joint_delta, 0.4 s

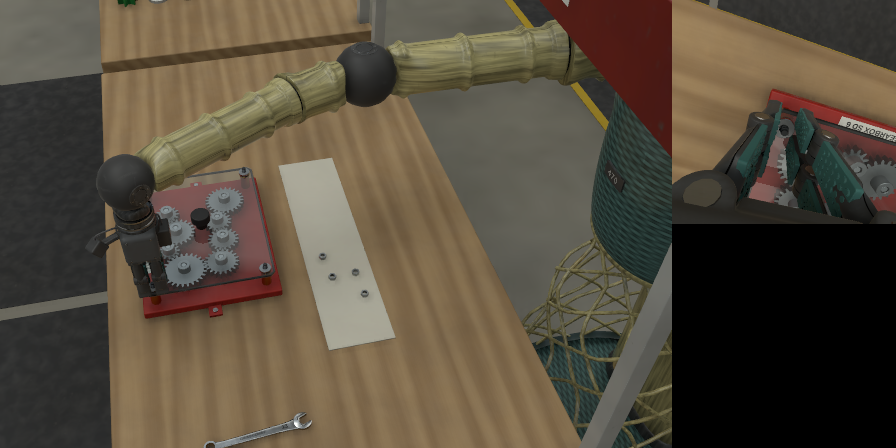R joints 88 8 95 39 85 91 29, 1021 -48 71, -1 0 -100, 2 -100 0, 17. Torso joints 627. Base. Camera 904 878 1090, -16 -69 -71, -98 22 0

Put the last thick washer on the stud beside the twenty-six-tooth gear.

R499499500498500499499515
